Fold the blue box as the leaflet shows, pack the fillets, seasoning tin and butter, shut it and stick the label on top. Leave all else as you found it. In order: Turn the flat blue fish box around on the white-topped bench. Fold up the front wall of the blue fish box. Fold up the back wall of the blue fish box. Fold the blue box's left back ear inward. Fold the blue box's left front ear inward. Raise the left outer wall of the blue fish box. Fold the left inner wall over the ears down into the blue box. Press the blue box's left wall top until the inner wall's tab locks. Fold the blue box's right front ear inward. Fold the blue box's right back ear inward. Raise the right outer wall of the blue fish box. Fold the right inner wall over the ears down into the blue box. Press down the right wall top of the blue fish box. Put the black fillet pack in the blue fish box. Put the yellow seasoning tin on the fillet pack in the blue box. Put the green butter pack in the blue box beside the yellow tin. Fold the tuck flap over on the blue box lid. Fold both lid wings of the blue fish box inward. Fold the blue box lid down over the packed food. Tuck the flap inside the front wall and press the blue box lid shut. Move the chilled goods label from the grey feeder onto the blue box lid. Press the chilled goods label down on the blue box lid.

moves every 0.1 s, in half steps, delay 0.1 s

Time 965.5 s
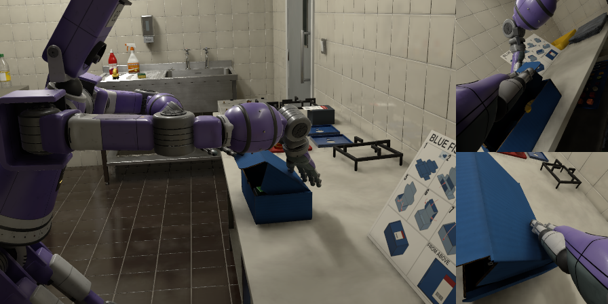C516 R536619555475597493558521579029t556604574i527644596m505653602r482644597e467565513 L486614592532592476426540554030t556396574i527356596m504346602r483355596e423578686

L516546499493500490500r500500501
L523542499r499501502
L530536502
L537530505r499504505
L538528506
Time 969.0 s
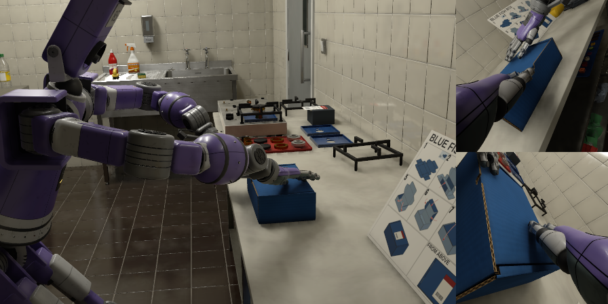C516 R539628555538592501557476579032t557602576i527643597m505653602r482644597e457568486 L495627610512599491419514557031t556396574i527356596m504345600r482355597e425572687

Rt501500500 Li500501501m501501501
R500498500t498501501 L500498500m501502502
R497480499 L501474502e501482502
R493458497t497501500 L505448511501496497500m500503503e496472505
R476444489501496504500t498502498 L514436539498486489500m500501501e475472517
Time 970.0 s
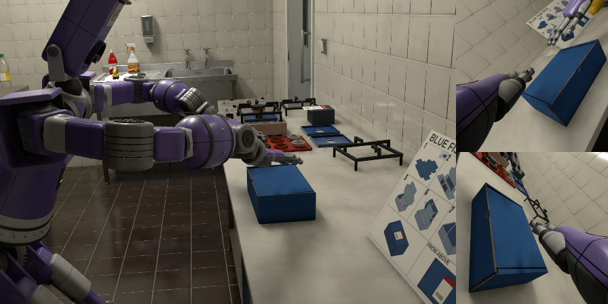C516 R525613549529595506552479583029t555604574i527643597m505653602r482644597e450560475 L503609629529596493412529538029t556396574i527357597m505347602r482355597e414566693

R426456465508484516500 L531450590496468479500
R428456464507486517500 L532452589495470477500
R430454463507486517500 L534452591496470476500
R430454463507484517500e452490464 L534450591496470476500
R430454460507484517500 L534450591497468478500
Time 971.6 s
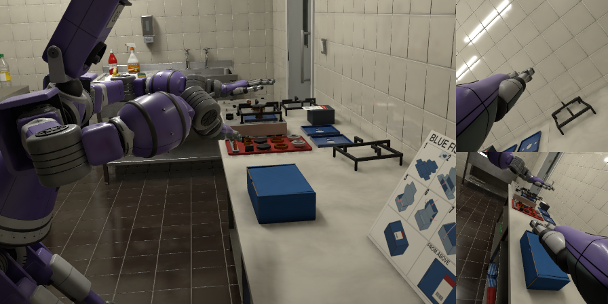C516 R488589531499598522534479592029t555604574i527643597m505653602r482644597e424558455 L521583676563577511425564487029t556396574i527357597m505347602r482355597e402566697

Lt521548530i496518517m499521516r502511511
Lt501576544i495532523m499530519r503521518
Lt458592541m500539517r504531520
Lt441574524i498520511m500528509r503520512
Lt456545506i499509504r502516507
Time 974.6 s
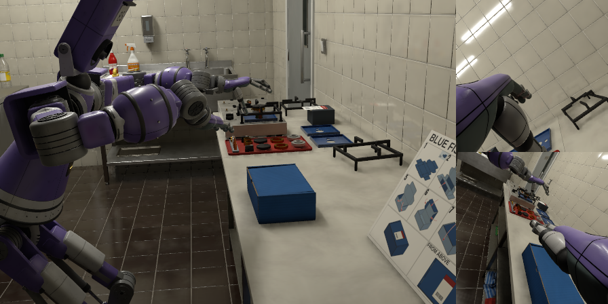C516 R482589558501598522539479590029t555604574i527643597m505653602r482644597e413558485 L524583700564577507424564492096t515512623i521394624m504393625r487393622e407566728

B499532492
B499533491
B498534491
B498536491
B499536491
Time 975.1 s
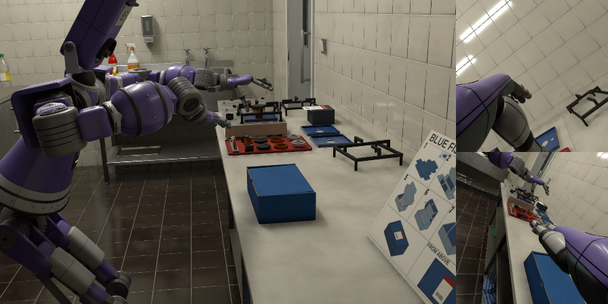C516 R480589572501597522542479588029t555604574i527643597m505653602r482644597e409558500 L526583712564577505424564494096t515512623i521394624m504393625r487393622e410566743

B499537490
B499537490
B498539489
B498539490
B499541489
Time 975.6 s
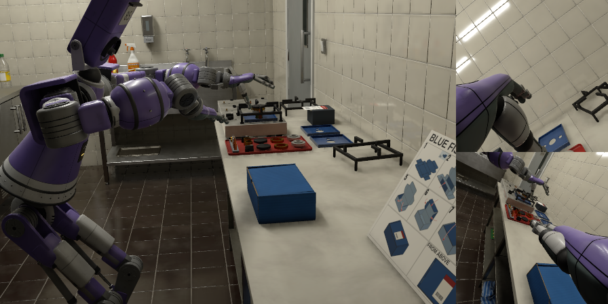C516 R477589587502597522545479587029t555604574i527643597m505653602r482644597e404558518 L529583726564577503423564497096t515512623i521394624m504393625r487393622e414566761

B499540490
B499541489
B498541489
B498542489
B498543489
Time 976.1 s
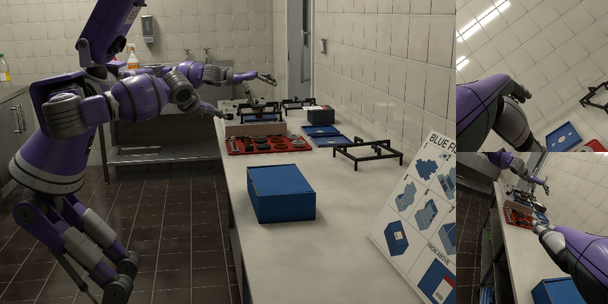C516 R476589604503597522549479585029t555604574i527643597m505653602r482644597e400558538 L533583741564577500423564500096t515512623i521394624m504393625r487393622e419566780

B499542489
B499542489
B499543489
B498543489
B498544488
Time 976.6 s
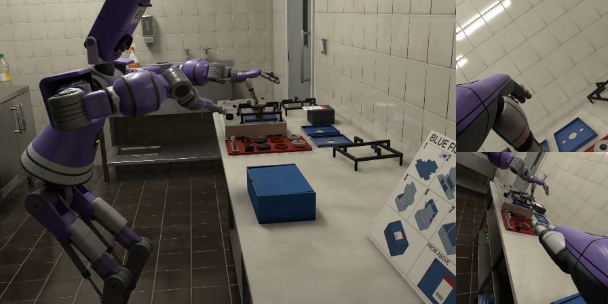C516 R475589622504598522552479583029t555604574i527643597m505653602r482644597e396558559 L537583756564577498423564503096t515512623i521394624m504393625r487393622e425566800

B498543488
B499543488
B499543489
B499543489
B498542489
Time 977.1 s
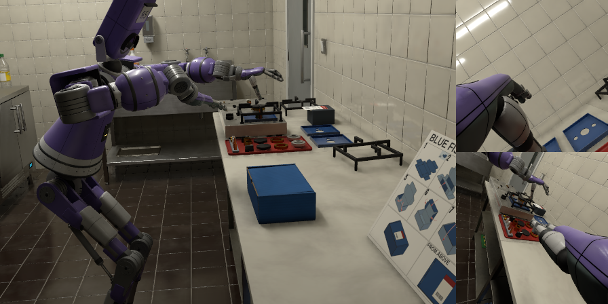C516 R474589640505597522556479581029t555604574i527643597m505653602r482644597e393558580 L542583772564577495424564506096t515512623i521394624m504393625r487393622e432566820

B498542489
B498542489
B499543489
B499542489
B499541489
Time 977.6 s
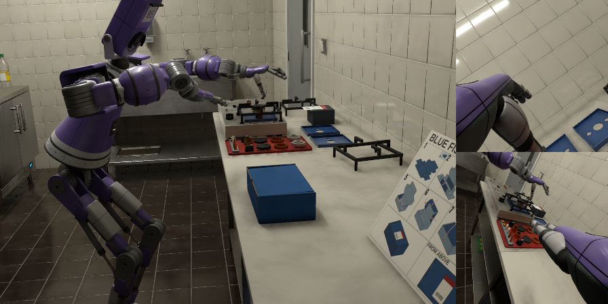C516 R475589658506598521559479578029t555604574i527643597m505653602r482644597e391558601 L548583787564577492424564509096t515512623i521394624m504393625r487393622e440566839

B498541489
B498541489
B498539490
B499538490
B499538490
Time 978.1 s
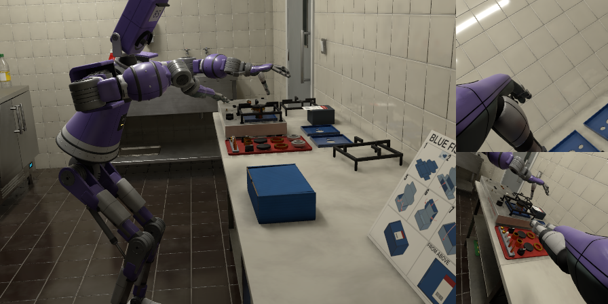C516 R476589674507598521562479576029t555604574i527643597m505653602r482644597e390558621 L554583801563577490424564512096t515512623i521394624m504393625r487393622e448566857

B499538490
B499536491
B499535491
B498534491
B498533491
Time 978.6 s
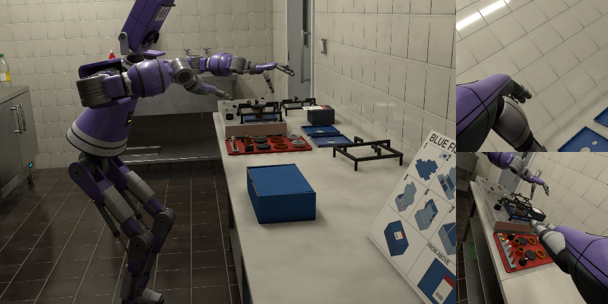C516 R477589689507598521564479574029t555604574i527643597m505653602r482644597e390558639 L560583812563577488425564515096t515512623i521394624m504393625r487393622e456566873

B499532491
B499532492
B499531492
B499529493
B499527493
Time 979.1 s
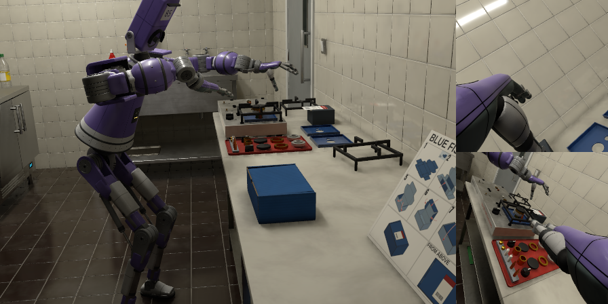C516 R479589702508598521566479572029t555604574i527643597m505653602r482644597e390558655 L565583823563577486425564517096t515512623i521394624m504393625r487393622e463566887

B499526493
B499525493
B499524494
B499523494
B499521494
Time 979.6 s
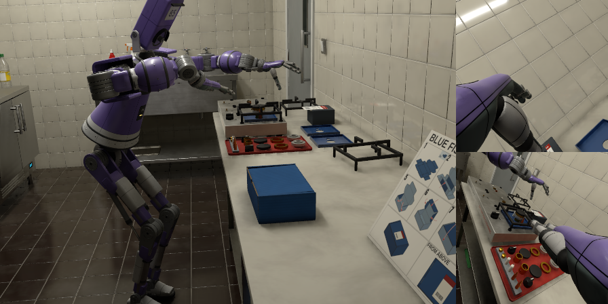C516 R481589713508598520568479570029t555604574i527643597m505653602r482644597e391558668 L570583831562577484426564519096t515512623i521394624m504393625r487393622e470566898

B499519495
B499518495
B499517495
B500516496
B500514497
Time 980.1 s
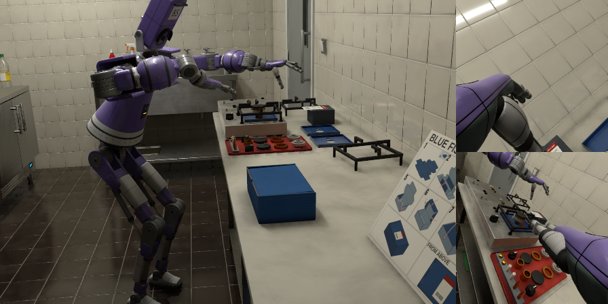C516 R482589720509598520570479569029t555604574i527643597m505653602r482644597e391558678 L573583837562577483426564520096t515512623i521394624m504393625r487393622e474566906

B500513497
B499511497
B499509497
B499508498
B500506498
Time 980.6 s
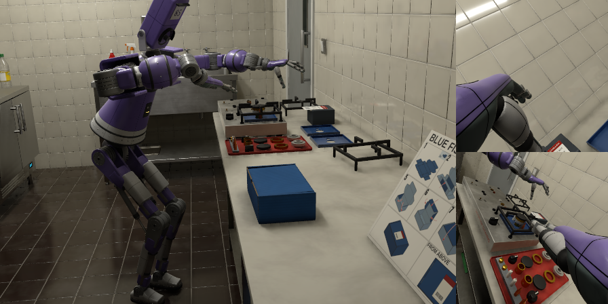C516 R483589725509598520570479568029t555604574i527643597m505653602r482644597e392558684 L575583841562577482426564521096t515512623i521394624m504393625r487393622e478566911

B500505499
hold
hold
hold
hold
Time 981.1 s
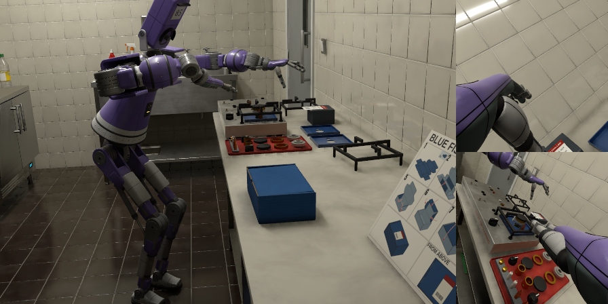C516 R483589726509598520570479568029t555604574i527643597m505653602r482644597e392558686 L576583842562577482426564521096t515512623i521394624m504393625r487393622e479566913

hold
hold
L506532501499502498500t500497501i500504501m500504500r500504500
L512566504t500491501i500509501m500510500r500510500
L518586505501502497500t500488501i500512501m500512500r500512500
L517582503499504496500t500489501i500509500m500512500r500511500
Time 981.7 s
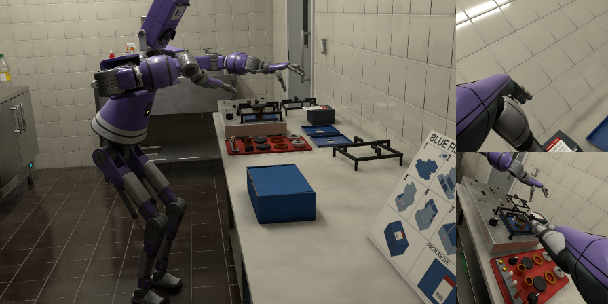C516 R483589726509598520570479568029t555604574i527643597m505653602r482644597e392558686 L577589842562576481427565522096t515509624i521399626m504397625r487397622e479568913

L515584504t500489500i500509499m500512500r500512500
L513576506499502498500t500488500i500511500m500512500r500512500
L508552502499502498500t500489500i500511500m500512500r500512500
Lt500489500i500512500m500512500r500511500
L500500500t500492500i500505500m500505500r500505500
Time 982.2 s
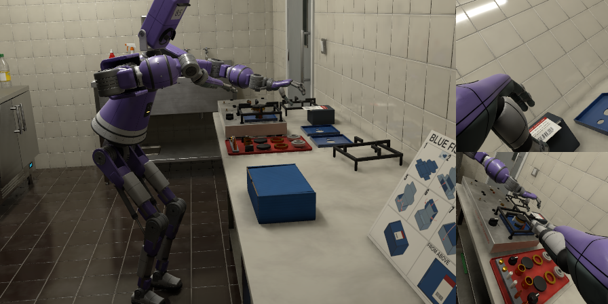C516 R483589726509598520570479568029t555604574i527643597m505653602r482644597e392558686 L581608843563574479429567523059t515491625i521416626m504416625r487416622e480575910

Lt500498500i500505500m500504500r500504500
Lt500498500
L503506501r500506500
L507532500499496496500t500492499i500505499m500503499r500506500e508514490
L514556500497492492500t500496500i500506500m500505500
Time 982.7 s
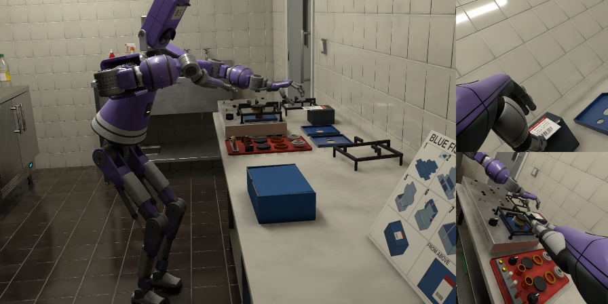C516 R483589726509598520570479568029t555604574i527643597m505653602r482644597e392558686 L581609843564574479429567523045t515484625i521424626m504424625r487424622e480576910

L524558501497492492500t500495500m500505500r500504500
L534540501t500496500i500504500m500504500
L540520502501498497500t500499500i500501500m500501500
L537506502t500493498i500504499m500502499
L523500502t499498500i500501500m500502500
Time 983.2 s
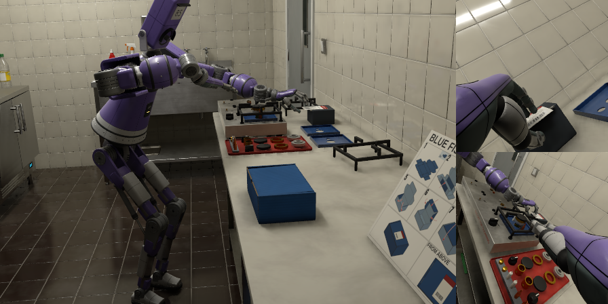C516 R483589726509598520570479568029t555604574i527643597m505653602r482644597e392558686 L588620843568571481432571519032t516477624i521431625m504429625r487431622e484583904

Lt500495500i500503500m500501500
Lt500491498i500505499m500503499
Lt500498500i500502500m500504500r500503500
Lt500498500i500504500r500505500
Li500502501m500503501r500505500
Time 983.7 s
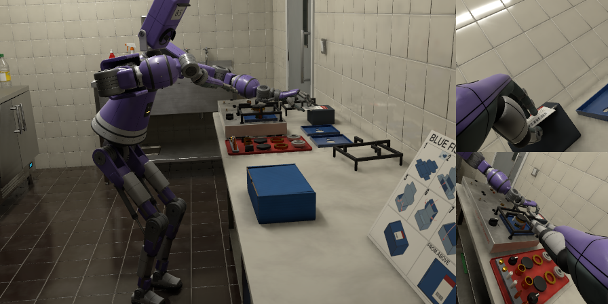C516 R483589726509598520570479568029t555604574i527643597m505653602r482644597e392558686 L591620844568571482432571519019t515468623i521436625m504433624r487431622e485584903

Lt500499501i500503501m500504501r500506500
Lt500498500i500504500m500504500r500506500
Lt500497501i500506500m500505500r500506500
Lt500496500i500506500m500506500r500506500
Lt500496500i500505500r500506500
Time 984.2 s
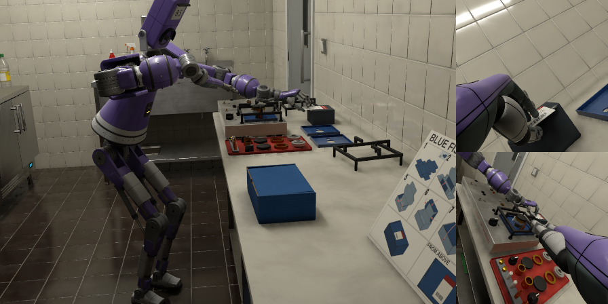C516 R483589726509598520570479568029t555604574i527643597m505653602r482644597e392558686 L591620844568571482432571519014t515468624i521440626m504438625r487440622e485584903

Lt500495500i500506500m500505500r500506500
Lt500495500i500502500m500506500r500505500
Lt500494500i500501499m500506500
Lt500494498i500506498m500502499r500504500
Lt501491497i500507498m500502498
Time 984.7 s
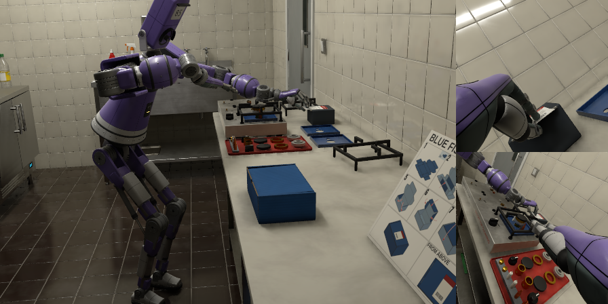C516 R483589726509598520570479568029t555604574i527643597m505653602r482644597e392558686 L590619844568570481432571519007t515466625i521444626m504444627r487448622e485584903

hold
Lr500503499
Li499506498
Li499507497
Lt500492497m500502499
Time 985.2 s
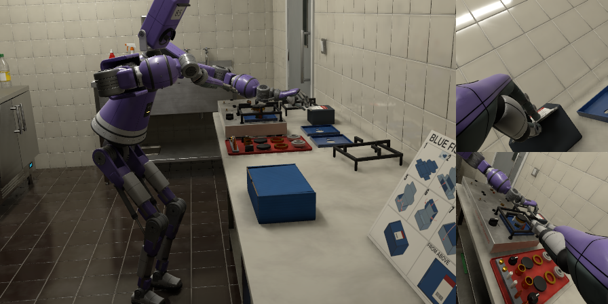C516 R483589726509598520570479568029t555604574i527643597m505653602r482644597e392558686 L591619844569570481432571519003t515464624i521446626m504445625r487450622e485584903

Lt501490497i499508497
hold
Lt501489497i499509497m500502499r501503498
hold
Lt501488496i499511496m500503499
